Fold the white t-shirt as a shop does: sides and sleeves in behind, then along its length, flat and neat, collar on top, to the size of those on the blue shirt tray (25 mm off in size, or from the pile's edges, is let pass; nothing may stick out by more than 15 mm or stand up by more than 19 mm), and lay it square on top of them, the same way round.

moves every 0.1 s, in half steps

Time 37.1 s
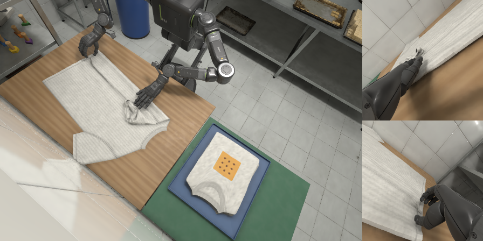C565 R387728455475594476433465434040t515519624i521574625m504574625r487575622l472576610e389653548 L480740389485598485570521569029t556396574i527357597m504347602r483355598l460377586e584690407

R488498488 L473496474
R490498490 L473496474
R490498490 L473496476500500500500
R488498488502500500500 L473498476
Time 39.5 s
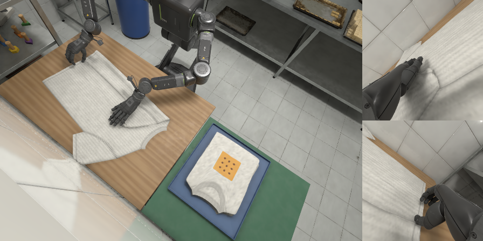C565 R372728440475594477433466434040t515519624i521574625m504574625r487575622l472576610e390652536 L450741362485598485570521569029t556396574i527357597m504347602r483355598l460377586e552690404

hold
hold
hold
R500490500 L502488500
R500482498 L502480498
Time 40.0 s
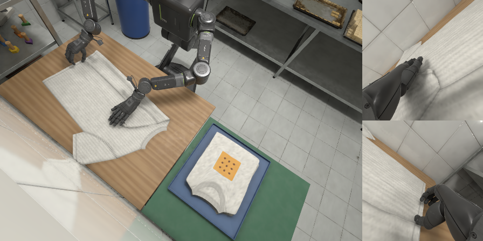C565 R372727440475594476433466434040t515519624i521574625m504574625r487575622l472576610e390652537 L450740362485598485570521569029t556396574i527357597m504347602r483355598l460377586e551690404

R499470496 L501464496
R499464496 L503458495
R500460498 L505450495
R502462500500502500500 L507448495
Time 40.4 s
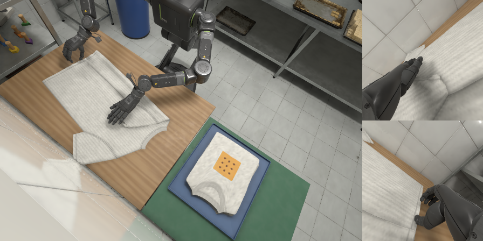C565 R372721439475594477433466434040t515519624i521574625m504574625r487575622l472576610e391648537 L450732361485598485570521569029t556396574i527357597m504347602r483355598l460377586e552686404

R506464499503512493500 L509448494504494497500
R510468498508522486500 L515448491507490495500
R516468497509528484500 L520446486509486494500e491462497
R522468498511528484500e515480469 L525444483509486492500
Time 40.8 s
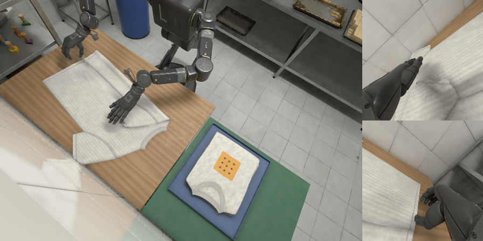C565 R373716439480596483424473441040t515519624i521574625m504574625r487575622l472576610e394643534 L453723359489599488566516573029t556396574i527357597m504347602r483355598l460377586e552681403

R533470500511528482500e511490470 L531444480509486492500
R536472500511528482500e511490470 L535444478509486492500
R545474500511528482500e512492465 L540442473509486492500
R547478502511528484500e510500464 L544444472509488492500
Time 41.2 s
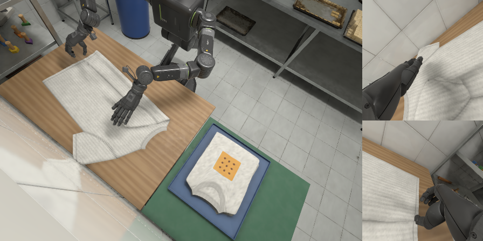C565 R381711439491599494410489457040t515519624i521574625m504574625r487575622l472576610e396640529 L460712354495600494559507581029t556396574i527357597m504347602r483355598l460377586e552674403

R541482503510522486500e507502472 L538454475507490495500
R533486502506516489500 L529466481504492497500
L517480491502496498500
hold
